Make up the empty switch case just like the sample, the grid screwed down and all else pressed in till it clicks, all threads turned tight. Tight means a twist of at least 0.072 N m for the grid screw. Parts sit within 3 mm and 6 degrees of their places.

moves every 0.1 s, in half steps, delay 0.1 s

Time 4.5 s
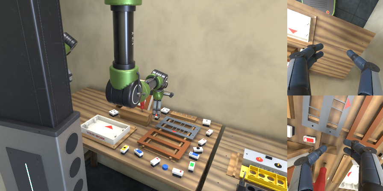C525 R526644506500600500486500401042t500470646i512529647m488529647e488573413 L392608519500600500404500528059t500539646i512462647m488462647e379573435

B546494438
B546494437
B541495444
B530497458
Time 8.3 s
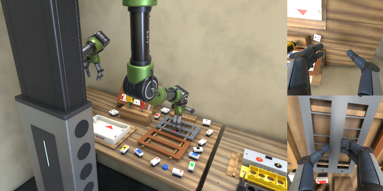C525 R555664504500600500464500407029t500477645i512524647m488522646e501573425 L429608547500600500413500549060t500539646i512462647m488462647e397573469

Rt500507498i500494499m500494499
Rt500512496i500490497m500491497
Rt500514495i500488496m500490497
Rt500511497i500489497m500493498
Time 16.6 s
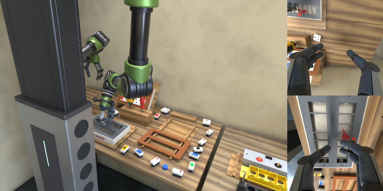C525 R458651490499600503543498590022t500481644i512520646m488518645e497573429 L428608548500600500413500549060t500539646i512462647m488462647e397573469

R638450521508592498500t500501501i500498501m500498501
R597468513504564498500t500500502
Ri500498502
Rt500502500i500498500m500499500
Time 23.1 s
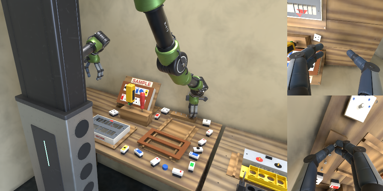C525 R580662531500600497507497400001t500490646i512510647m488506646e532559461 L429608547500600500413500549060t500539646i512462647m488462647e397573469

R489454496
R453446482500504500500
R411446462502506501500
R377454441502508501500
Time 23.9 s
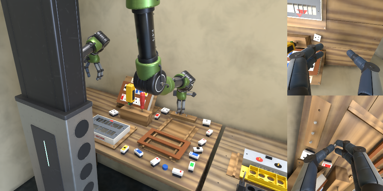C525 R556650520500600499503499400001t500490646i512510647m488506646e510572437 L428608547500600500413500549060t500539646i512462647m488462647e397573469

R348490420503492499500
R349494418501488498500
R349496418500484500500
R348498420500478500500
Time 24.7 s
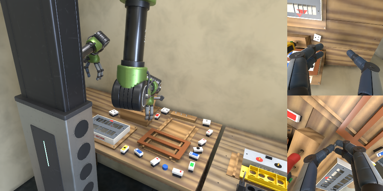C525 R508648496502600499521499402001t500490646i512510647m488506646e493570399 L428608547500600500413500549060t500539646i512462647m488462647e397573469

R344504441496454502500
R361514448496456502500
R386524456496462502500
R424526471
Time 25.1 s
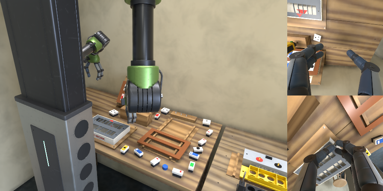C525 R485649487503600497543497410001t500490646i512510647m488506646e503567391 L429608547500600500413500549060t500539646i512462647m488462647e397573469

R456524484499486502500
R479516492
hold
hold
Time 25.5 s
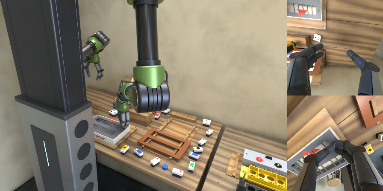C525 R478652484502600497551496414001t500490646i512510647m488506646e508568392 L429608547500600500413500549060t500539646i512462647m488462647e397573469

hold
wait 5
R500502500
R500506500500498500500
R500510500
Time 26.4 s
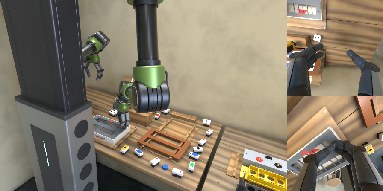C525 R478652484502600497551496414001t500490646i512510647m488506646e508568392 L429608547500600500413500549060t500539646i512462647m488462647e397573469

R500512500
R498512499
R499510497
hold
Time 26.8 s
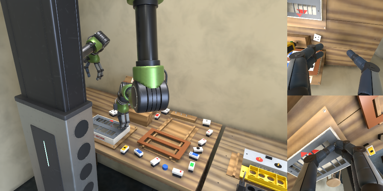C525 R478654484502600497551496414001t500490646i512510647m488506646e508568393 L429608547500600500413500549060t500539646i512462647m488462647e397573469

hold
hold
hold
R498502499t500501500
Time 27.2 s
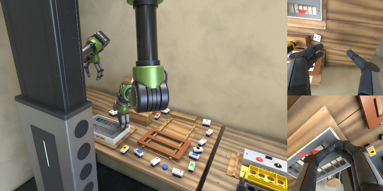C525 R478655484502600497551496414001t500490646i512510647m488506646e508568393 L429608547500600500413500549060t500539646i512462647m488462647e397573469

Rt500501500i500499500
Rt500499500i500501500m500501500
Rt500498500i500503500m500503500
Rt500496500i500504500m500504500
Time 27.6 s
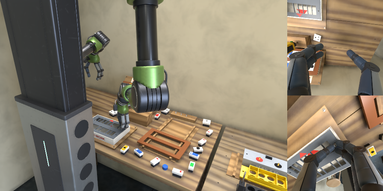C525 R478655484502600497551496414001t500490646i512510647m488506646e508568393 L429608547500600500413500549060t500539646i512462647m488462647e397573469

R501498498t500495500i500505500m500505500
R501494498t500493500i500505500m500508501
R500490500t500496500i500503500
R498488499i500501499
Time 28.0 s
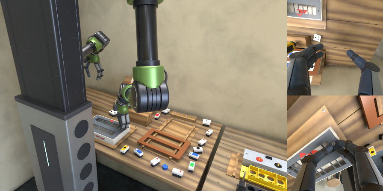C525 R478655484502600497551496414012t500484646i512515647m488511646e508568393 L429608547500600500413500549060t500539646i512462647m488462647e397573469

R498486499m500502500
R499488497
hold
hold
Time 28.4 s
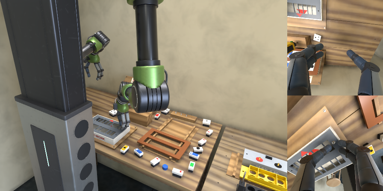C525 R478653484502600497551496414016t500482646i512516646m488516647e508568393 L429608547500600500413500549060t500539646i512462647m488462647e397573469

R500498500
hold
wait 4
R500500500500510500500
R501500503500522500500
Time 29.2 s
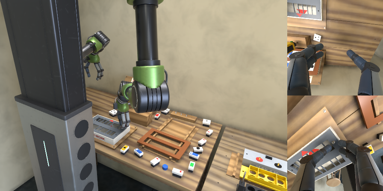C525 R478653484502600497551496414017t500482646i512516646m488516647e508568393 L429608547500600500413500549060t500539646i512462647m488462647e397573469

R504502505497532501500
hold
R502500504500516500500
hold
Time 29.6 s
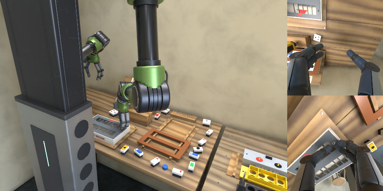C525 R478653485501600496540496409017t500482646i512516646m488516647e508568393 L429608547500600500413500549060t500539646i512462647m488462647e397573469

hold
R499500497
hold
hold
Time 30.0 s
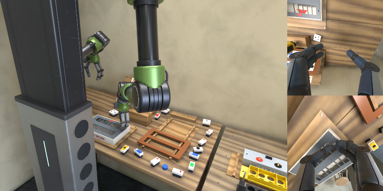C525 R479653485501600496537496407017t500482646i512516646m488516647e509568393 L429608547500600500413500549060t500539646i512462647m488462647e397573469

hold
R504500500500496500500
R508500502498492499500
R515502506498486499500
R518502508498482499500
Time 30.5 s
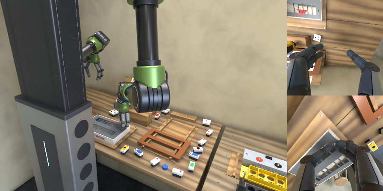C525 R479653485501600496539496408017t500482646i512516646m488516647e508568393 L429608547500600500413500549060t500539646i512462647m488462647e397573469

R517506507498484499500
R512510503500488500500
R505510499
R501506494
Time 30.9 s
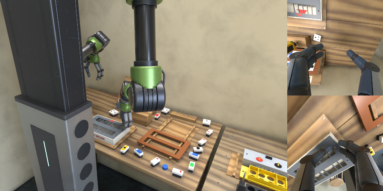C525 R482654486502600495546495412017t500482646i512516646m488516647e506568394 L429608547500600500413500549060t500539646i512462647m488462647e397573469

R499500490501498498500
R497498489
R497496489
R498496492500500500500
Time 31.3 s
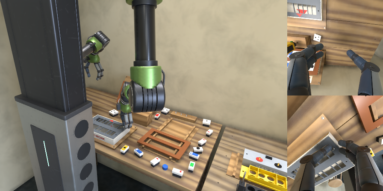C525 R482655485502600495548495412017t500482646i512516646m488516647e506568393 L429608547500600500413500549060t500539646i512462647m488462647e397573469

R498498492t500501500
R500498493
hold
hold
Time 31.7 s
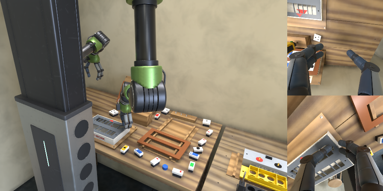C525 R482654484502600495548495412016t500483646i512516646m488516647e506568392 L429608547500600500413500549060t500539646i512462647m488462647e397573469

hold
hold
hold
R496500500
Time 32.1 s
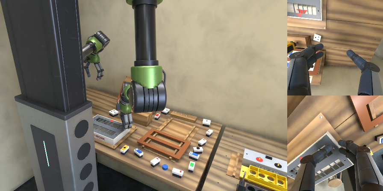C525 R482654484502600495548495412016t500483646i512516646m488516647e506568392 L429608547500600500413500549060t500539646i512462647m488462647e397573469

R493500500502500501500
R487500502
R486502501503500502500
R483502497
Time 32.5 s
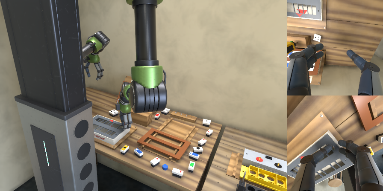C525 R481654484502600496548496412016t500483646i512516646m488516647e507568392 L429608547500600500413500549060t500539646i512462647m488462647e397573469

R482504494
R485504494
R487502495
hold
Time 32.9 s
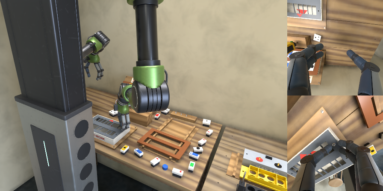C525 R478655484502600497548497412016t500483646i512516646m488516647e508568393 L429608547500600500413500549060t500539646i512462647m488462647e397573469

R495500497
hold
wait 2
Rt500506500i500496500m500495500
hold
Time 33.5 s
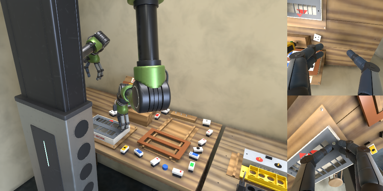C525 R477655483501600497548497412016t500483646i512516646m488516647e509568393 L429608547500600500413500549060t500539646i512462647m488462647e397573469

Rt500506500i500495500m500494500
Rt500506500i500495500m500494500
Rt500506500i500495500m500494500
Rt500501499i500495500m500494499
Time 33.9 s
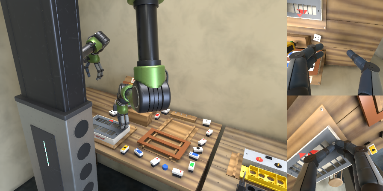C525 R477655483501600497548497412003t500490646i512511646m488510647e509568393 L429608547500600500413500549060t500539646i512462647m488462647e397573469

Rt500499499i500495500
Rt500504499i500499500m500499500
Ri500500499
hold
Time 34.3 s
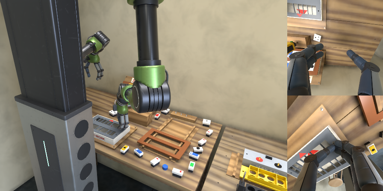C525 R477655483501600497548497412000t500492645i512507647m488504646e509568393 L428608547500600500413500549060t500539646i512462647m488462647e397573469

R500500500i500499499m500499499
hold
hold
Rm500499500
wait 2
Rt500500499i500500501m500500499
Rt500495500i500503500m500504500
Rt500490500i500507500m500509500
Rt500489500i500508500m500510500
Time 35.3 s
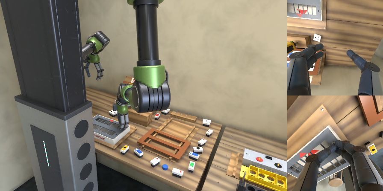C525 R477655483501600497548497412000t500494645i512508647m488506646e509568393 L428608547500600500413500549060t500539646i512462647m488462647e397573469

Rt500491500m500507500
R498498499t500496500i500503500
hold
hold
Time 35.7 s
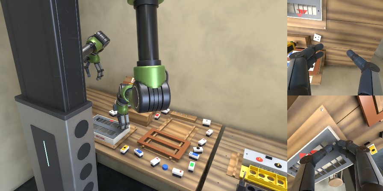C525 R477655484501600497548497412016t500483645i512516646m488515646e509568393 L429608547500600500413500549060t500539646i512462647m488462647e397573469

hold
R500498500
R500494500
R500490500
R499488497
R499490497
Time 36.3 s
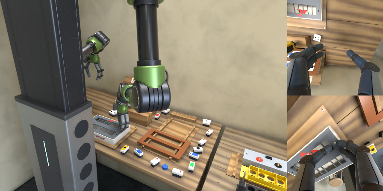C525 R477654484501600497548497412016t500483645i512516646m488516646e509568393 L429608547500600500413500549060t500539646i512462647m488462647e397573469

R499492497
R498492499
hold
hold
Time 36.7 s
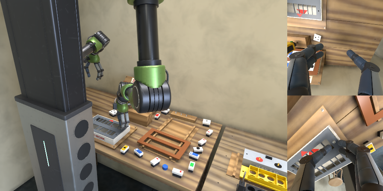C525 R477653483501600497548497412016t500483645i512516646m488516646e509567392 L429608547500600500413500549060t500539646i512462647m488462647e397573469

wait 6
R500496500
R503492499500502500500
R519482504500506500500
R542472511501514498500
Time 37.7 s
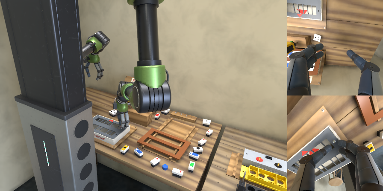C525 R477652484501600497548497412016t500483645i512516646m488516646e509567392 L429608547500600500413500549060t500539646i512462647m488462647e397573469

R584470524501528498500
R620470536502540497500
R648480545502546497500
R659486554505546496500
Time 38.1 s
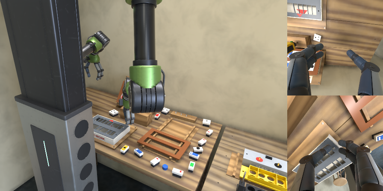C525 R488648487501600497537497407016t500483645i512516646m488516646e503567390 L429608547500600500413500549060t500539646i512462647m488462647e397573469

R660494564505540496500
R658500575503534495500
R655506584503526495500
R652512589500522496500
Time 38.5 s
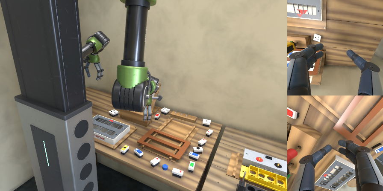C525 R512646496502600499515499401016t500483645i512516646m488516646e493570398 L428608547500600500413500549060t500539646i512462647m488462647e397573469

R650516593499516497500
R649518595498510499500
R648518596497506501500
R645516597496502502500
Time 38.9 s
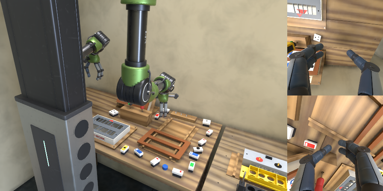C525 R535649511502600498505498400016t500483645i512516646m488516646e497573419 L429608547500600500413500549060t500539646i512462647m488462647e397573469

R645514597498500503500
R642514593499496502500
R627518580
R606522565500496500500
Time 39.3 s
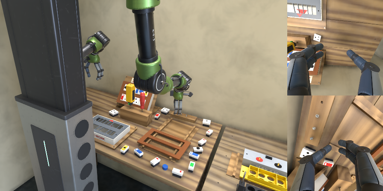C525 R558652526500600497505497400016t500483645i512516646m488516646e512571442 L429608547500600500413500549060t500539646i512462647m488462647e397573469

R571522542
R539518521
R515512506
hold
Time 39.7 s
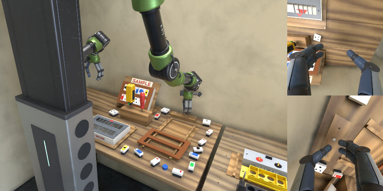C525 R572656535500600496506496400016t500483645i512516646m488516646e525564457 L429608547500600500413500549060t500539646i512462647m488462647e397573469

hold
hold
hold
hold
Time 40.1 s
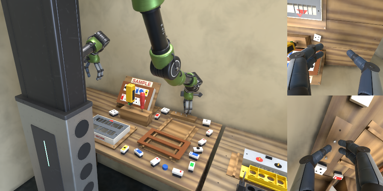C525 R572657535500600497506497400016t500483645i512516646m488516646e526563458 L429608547500600500413500549060t500539646i512462647m488462647e397573469

hold
hold
R498512496
R498526496
R499532497
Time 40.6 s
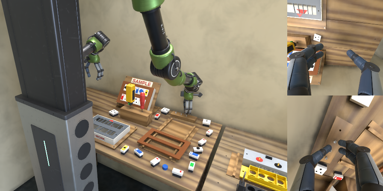C525 R572657535500600497506497400016t500483645i512516646m488516646e526563458 L429608547500600500413500549060t500539646i512462647m488462647e397573469

R499528497
R500516500
hold
hold
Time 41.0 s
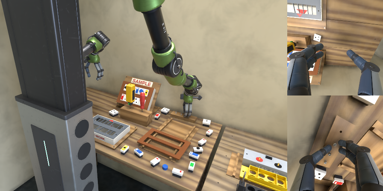C525 R572662535500600497506497400016t500483645i512516646m488516646e528561460 L429608547500600500413500549060t500539646i512462647m488462647e397573469

hold
hold
Rt500499501
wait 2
Rt500504501i500495500m500495500
R498500496
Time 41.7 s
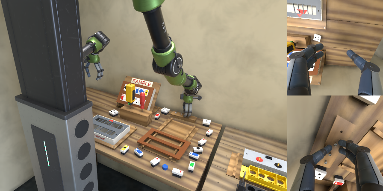C525 R572662535500600497506497400015t500484645i512516646m488516646e528561461 L429608547500600500413500549060t500539646i512462647m488462647e397573469

Rt500505500m500495500
Rt500506500i500495500m500495500
R499500495t500506500i500495500m500495500
Rt500505500i500495500m500495500
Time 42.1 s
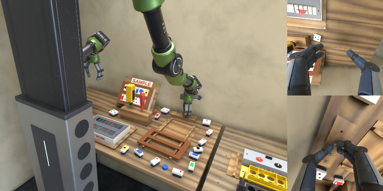C525 R572662535500600497506497400005t500489646i512511647m488510647e528561460 L429608547500600500413500549060t500539646i512462647m488462647e397573469

Rt500502499i500499499m500499499
Ri500498499
Rm500501500
hold
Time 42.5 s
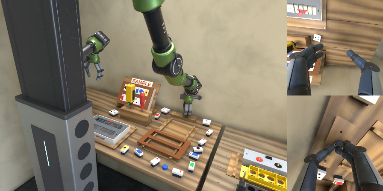C525 R572662535500600497506497400001t500491646i512511647m488507646e528561460 L429608547500600500413500549060t500539646i512462647m488462647e397573469

hold
R498496499
R497490498
R494470499500498500500
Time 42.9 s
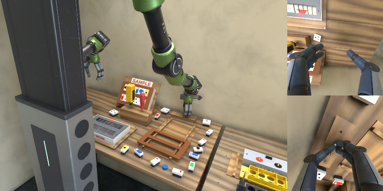C525 R572662535500600497506497400001t500491645i512511647m488507646e528561460 L429608547500600500413500549060t500539646i512462647m488462647e397573469

R482448499501492503500
R444428497501480505500
R401416495502464508500
R367412489504452509500
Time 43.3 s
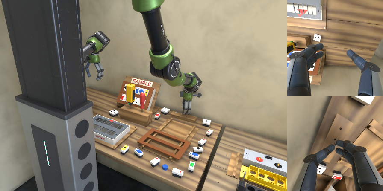C525 R570656535499600497510497401001t500491645i512511647m488507646e524564456 L429608547500600500413500549060t500539646i512462647m488462647e397573469

R350410486504442509500
R344410485502436508500
R343412486499430506500
R341416494497424505500
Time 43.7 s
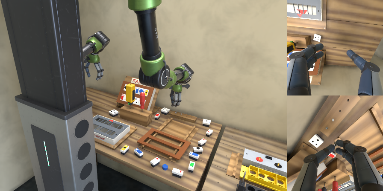C525 R549642533496600498537500407001t500491645i512511647m488507646e513570446 L428608547500600500413500549060t500539646i512462647m488462647e397573469

R339424505494418503500
R338434527491414499500
R335446547491412495500
R338460567492414493500
